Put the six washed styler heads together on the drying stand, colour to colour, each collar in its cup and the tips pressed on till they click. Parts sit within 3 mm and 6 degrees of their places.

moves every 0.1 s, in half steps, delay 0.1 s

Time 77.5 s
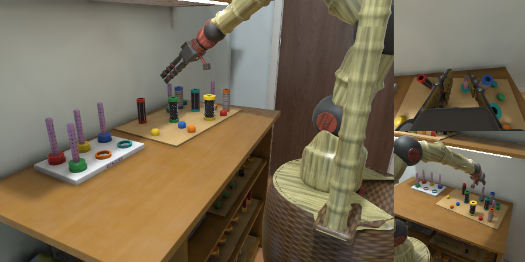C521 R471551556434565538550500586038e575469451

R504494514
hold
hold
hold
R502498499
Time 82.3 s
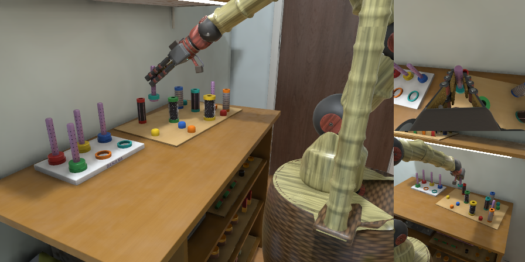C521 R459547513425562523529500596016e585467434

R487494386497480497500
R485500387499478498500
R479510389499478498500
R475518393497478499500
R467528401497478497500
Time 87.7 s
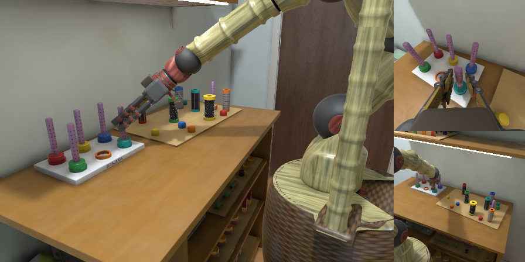C521 R441570464424565496496502600033e580476433

R566486507500504500505
R583482517499508498500
R595482529500512494500
R596482548501518491500
R591484566500522489500
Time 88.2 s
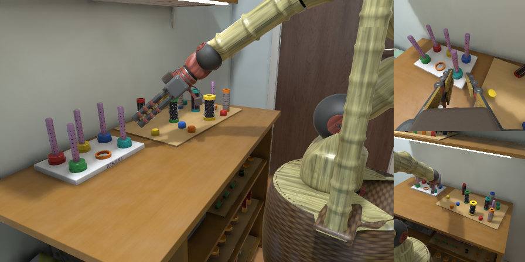C521 R459568467424566500502502600033e594474427

R582484581500526489500
R573482591499528492500
R567482598499530492500
R566484600499530492500
R562484602500530494500
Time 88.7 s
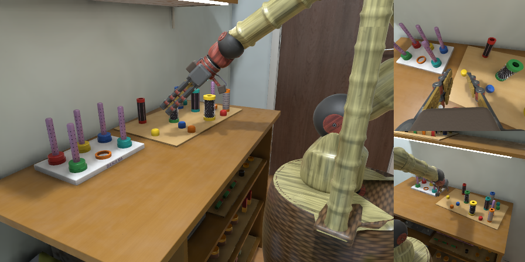C521 R480563490432571517526502596038e601466421

R561484603500532494500
R559484605500532494500
R558484606500532496500
R556484607500532496500
R553482606500532496500
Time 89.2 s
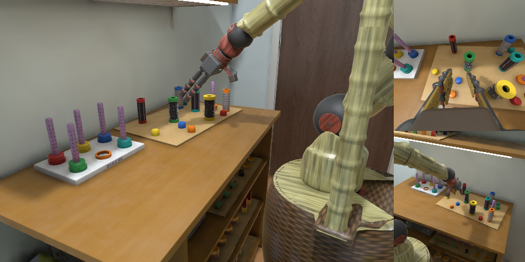C521 R494560513440574531548502588038e597462423

R552482608500530496500
R550482609501528497500
R551482606500526496500
R551480606498526496500
R551480605498524496500
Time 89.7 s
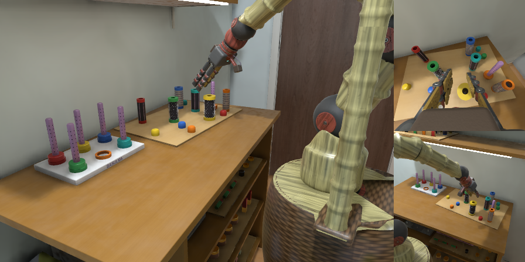C521 R506556540451576544568501574038e591458431

R549480601499522498500
R542482589501518497500
R536484574501516497500
R526488552499512498500
R516490532
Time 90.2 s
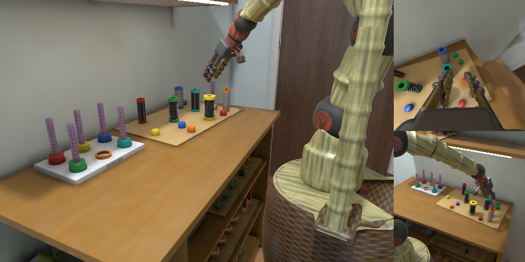C521 R517552563461577550579501561038e586457442

R508494514
R503498503502502499500
hold
hold
hold
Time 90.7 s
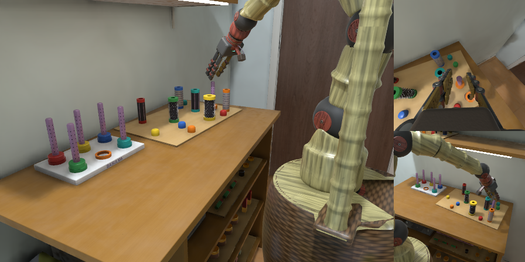C521 R519552568463578551581500558038e585458445

hold
hold
R498496496
hold
R501498497
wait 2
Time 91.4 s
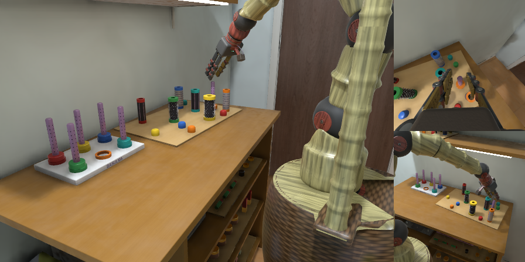C521 R518552567463578551581500558038e585458445

R500508500
R500522500
R498544501
R497558503
R497566503
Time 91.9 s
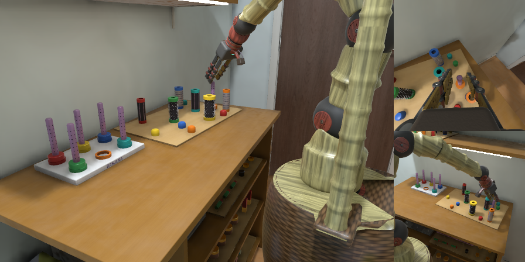C521 R518557568463578551581500558038e584459447

R497564503
R499550503
R499536503500500500469
R500518500
R501510497
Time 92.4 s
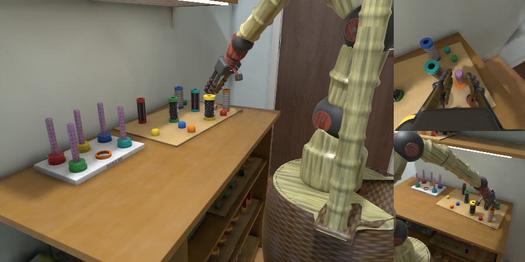C521 R517572569463578551581500558038e581463454

hold
hold
hold
hold
hold
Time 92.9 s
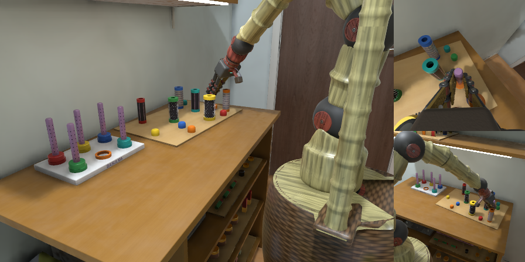C521 R517573569463578551581500558017e580464454

hold
hold
R500490500
R500482500
R499474498
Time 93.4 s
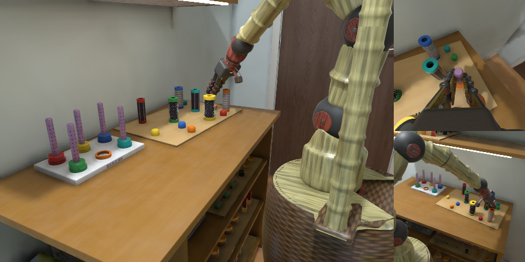C521 R517573569463578551581500558016e580464454

R500470496
R498466496
R498462496500498500500
R498460494
R495450489
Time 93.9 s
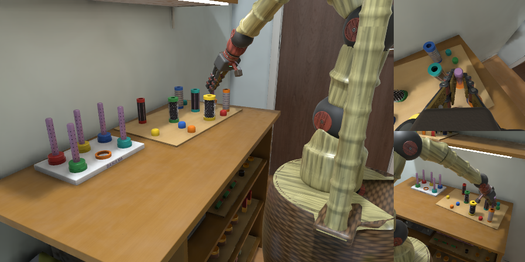C521 R517566569463578551581500559016e581461452

R491430478500498500500
R483412464500496500500
R475406445500492500500
R469414433501490502500
R464426420501488502500
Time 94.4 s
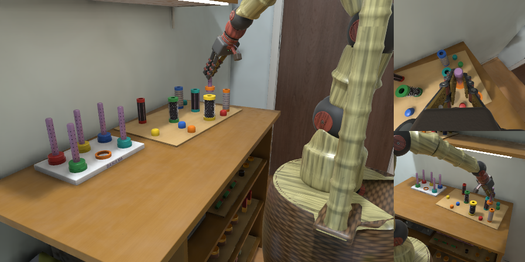C521 R513548562461578550579500561016e585456442

R461436412501488502500
R458448405500486500500
R454458402498486501500
R452468401498484501500
R451476399498484501500
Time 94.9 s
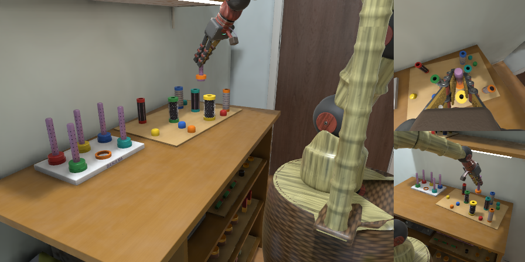C521 R503533540456577547572500569016e593454427

R448484398498482501500
R446492397498482501500
R444502398496482500500
R445506400496482500500
R445512400496482500500
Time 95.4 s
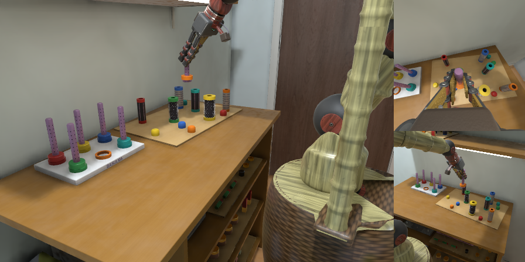C521 R489530514450577540562500578016e601454421

R445514400497482499500
R445516400497480499500
R445518400497480499500
R445520400496480502500
R444522402496482502500
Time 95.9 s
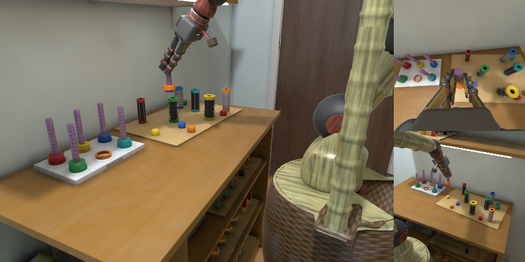C521 R475534489446579531550500587016e603454423

R440524404498482501500
R435528408497482499500
R432532411498482501500
R430534417498484501500
R427538420499484503500
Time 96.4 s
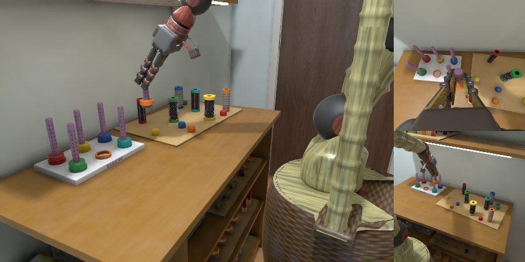C521 R459541465443579522537501593016e595454427

R424540423497486503500
R424544432497488503500
R423544441499490503500
R432542457499492503500
R445538471499494503500
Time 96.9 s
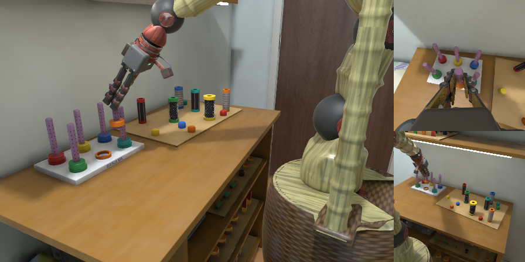C521 R439551448440579516527501596016e577456429

R464526487
R479516496
hold
R498500501
hold
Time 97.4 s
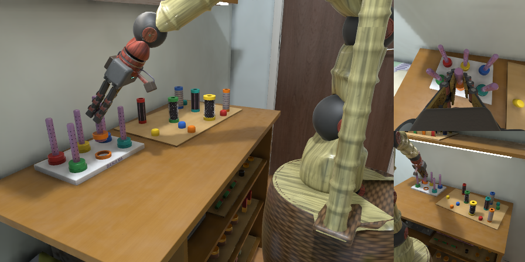C521 R430558444439578514525502597016e567459429

hold
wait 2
R503496503
hold
hold
R504496500
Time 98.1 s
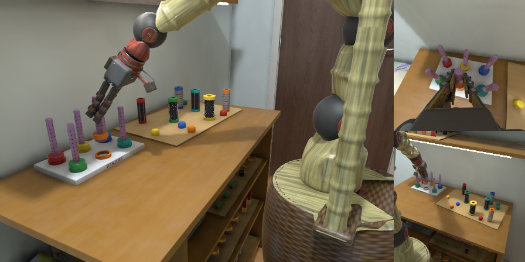C521 R430558444439578514524502597016e567459429

hold
R504498500
R503506501
R503516501
R502530499
R502540499
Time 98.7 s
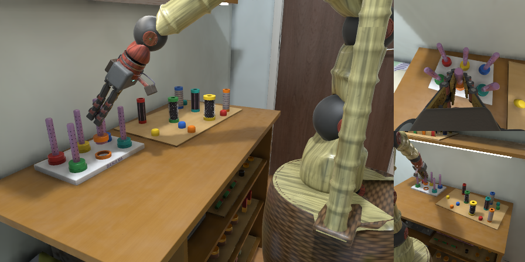C521 R430560444439578514525502597016e566459429

R503540501
R503530501
R504520500
R504514498
R504510498
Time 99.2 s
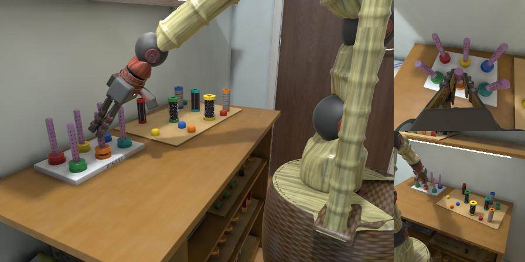C521 R430569444439578514524502597016e562462430

R503506501
hold
R503500501
hold
hold
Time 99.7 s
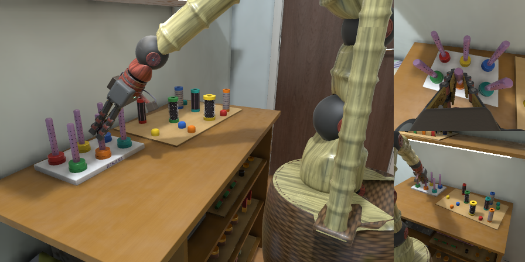C521 R430571444439578514524502597016e562462430

R503496501
hold
hold
hold
R503496501500500500516
hold
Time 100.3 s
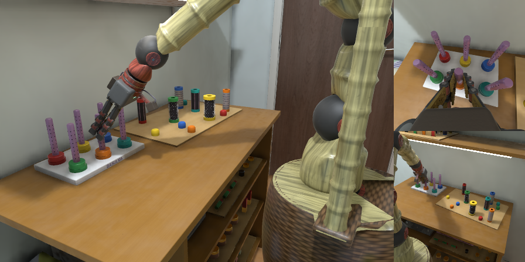C521 R430571444439578514524502597016e562462430

hold
hold
hold
hold
hold
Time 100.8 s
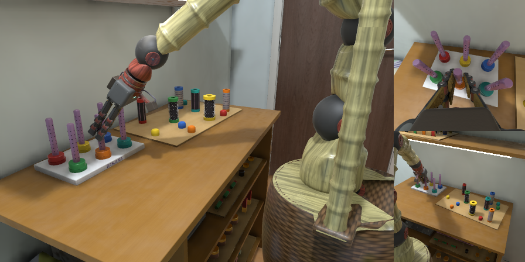C521 R430571444439578514524502597027e562462430

hold
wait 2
R516496497
R530494494
R547490493
R559484495501500502519
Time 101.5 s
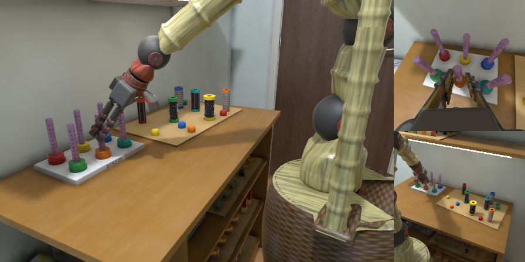C521 R433571444439578514524502597033e564462430

R570480501502502504500
R576474511502506506500
R574468532503512507500
R567466550504516509500
R553468573505522511500
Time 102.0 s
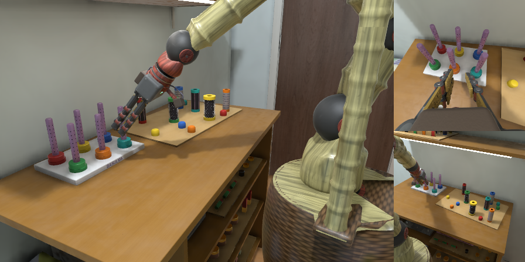C521 R450566446436575517528502596033e583461429

R538470590505528513500
R525474605506532510500
R516476610506534510500
R505480615508534508500
R498486618508534508500
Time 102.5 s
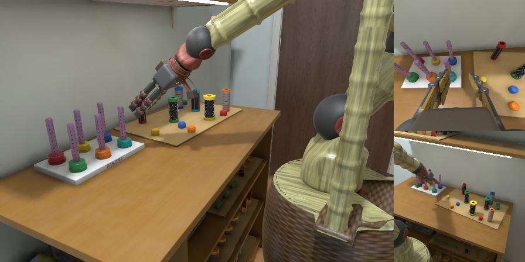C521 R458559468436568535549502587052e595467427

R489490618510536509500
R484494615511536511500
R478496613511534511500
R475498610513532510500
R471500606515530511500
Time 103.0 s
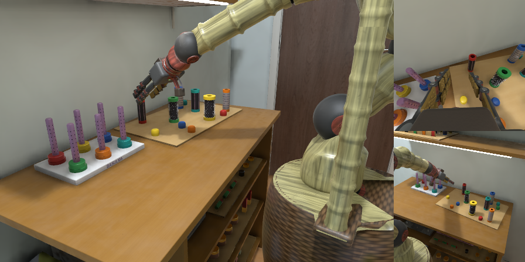C521 R455558498445560558573501569052e585476430

R468500598517526510500
R470500582515522509500
R474500563512516508500
R483500542509510505500
R490498528
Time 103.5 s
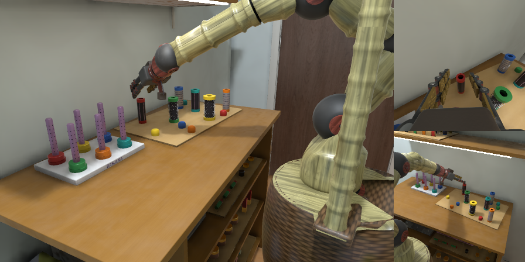C521 R447559520455550574585500552052e570486436

R495496515503502503500
hold
hold
hold
R501510502
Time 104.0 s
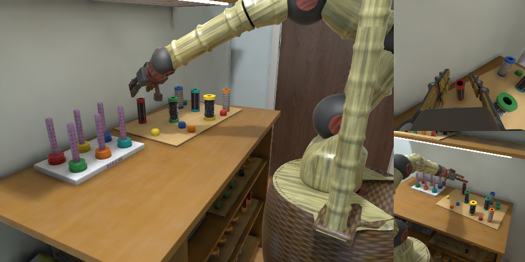C521 R445559524456547577587500550052e567488437

R499522503
R500544504
R499556507
R499566509
R497562508
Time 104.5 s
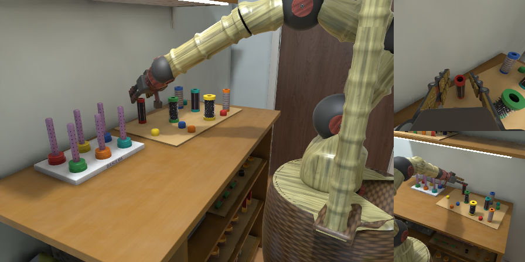C521 R444567525456547577587500550052e564493439

R498548505
R502534504500498500467
R503520503
R503508501
hold
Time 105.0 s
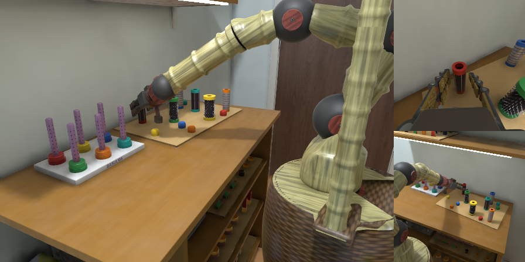C521 R444580526456547576586500550052e561499440

R503498501
hold
hold
hold
hold
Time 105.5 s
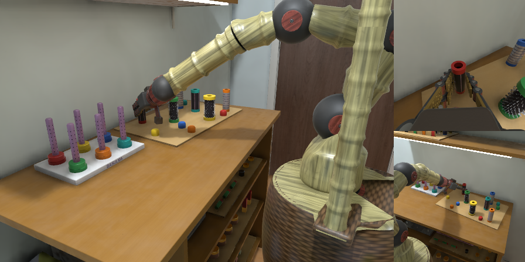C521 R443580527456547576586500550030e561499440

hold
hold
hold
hold
R505490496
R507482491
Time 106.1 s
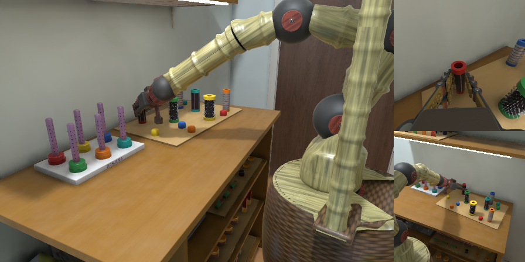C521 R444580527456547576586500550029e561499440

R507472486
R508470484
R507472482500498500500
R505472481
R504470479500498500500
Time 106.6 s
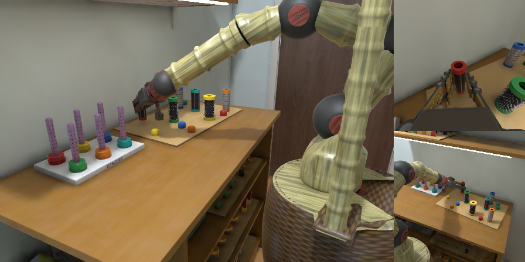C521 R445575523455547576586500551029e564496438

R504468474501496502500
R501458461501494502500
R498446444501492502500
R491434428503490501500
R487434417503488501500
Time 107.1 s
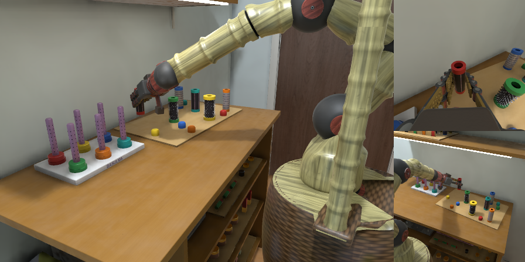C521 R445566514451546575584500555029e570492435

R482436410503488501500
R478438407501486502500
R474444407500486500500
R471446406500484500500
R468450403498484501500
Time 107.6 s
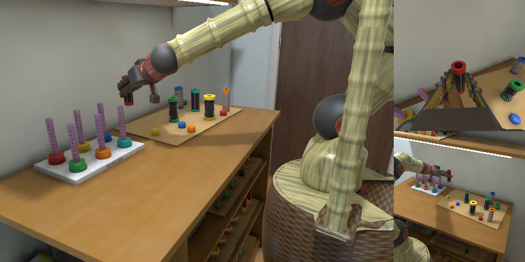C521 R440551491443544570577500564029e577486430

R466452404497482499500
R461456403497482499500
R458458405497480499500
R452462407497480499500
R447464410497480499500
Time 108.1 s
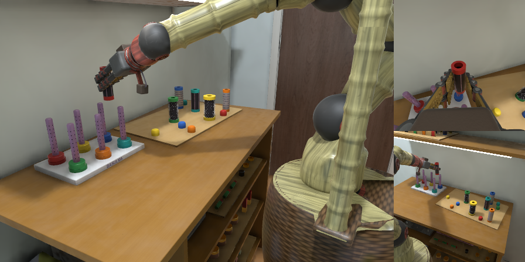C521 R430540466434545560567500574029e577481428

R439472413497480497500
R430478417499480498500
R424486428500482500500
R423494435500484500500
R432496451498488501500
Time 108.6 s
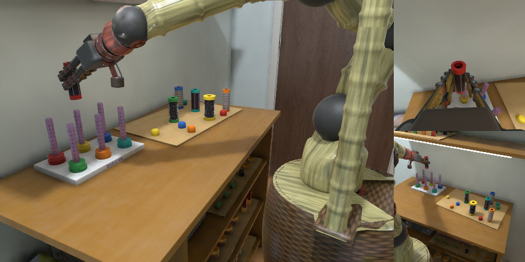C521 R413534444426547548554499584029e566479424

R443498463499490503500
R461498480
R478498490
R490496498
R500496500500498500500
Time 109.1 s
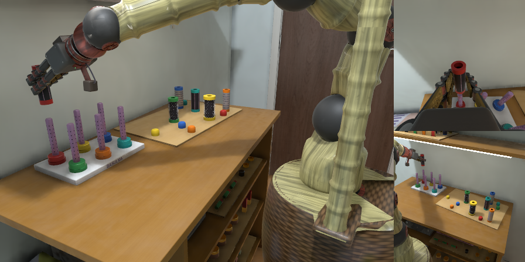C521 R399534436423547543548500587029e555481422

hold
hold
hold
hold
R503506503
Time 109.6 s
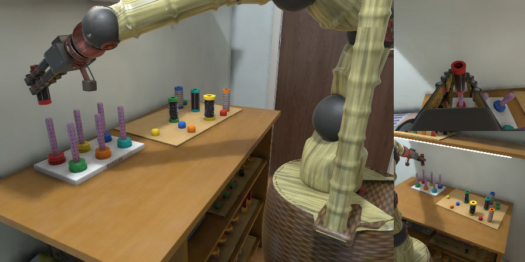C521 R399534435423547542548500588029e554481422

R503516503
R503530503
R503538501
R503538501
R503530501
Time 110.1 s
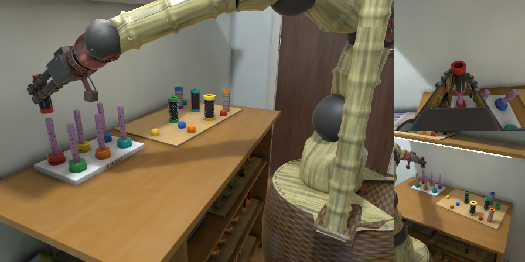C521 R399542436423547542548500588029e553483422

R504520500
R504518500
R504528500
R503542501
R503558501
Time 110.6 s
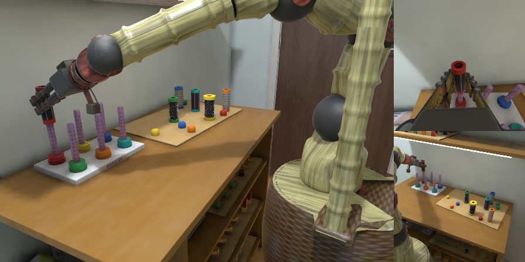C521 R399549436423548542548500588029e552487422

R503566501
R504568500
R504560498
R504550500
R503538501
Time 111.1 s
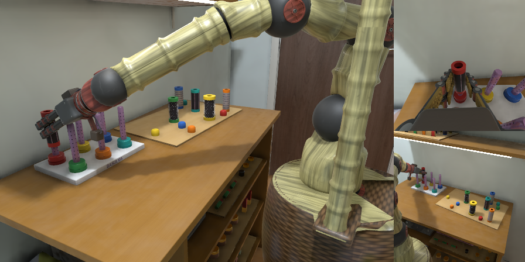C521 R399566436423547542548500588029e549495421

R503526501
R504516500
hold
hold
hold
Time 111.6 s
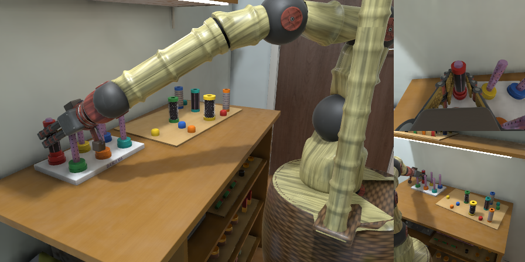C521 R399572436423547542548500588029e548498421

R503498501500500500517
hold
hold
hold
hold
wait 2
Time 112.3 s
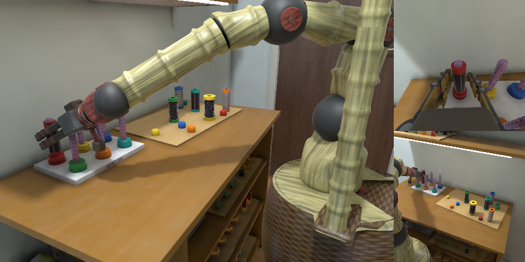C521 R399572436423547542548500588047e548498421

hold
R509484496
R517470493
R524450490501498502500
R530440489501498502515
R535436490501498502500
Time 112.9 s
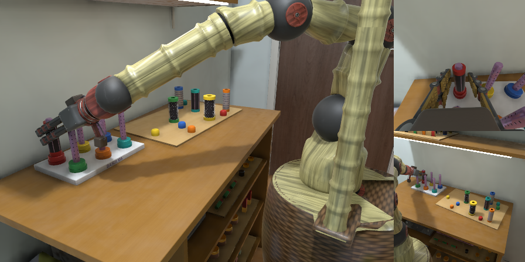C521 R401568435422547542547500588047e551496421

R536434493502500504500
R544426501502500506500
R552420511504502509500
R560422529506504510500
R562434550506506510500
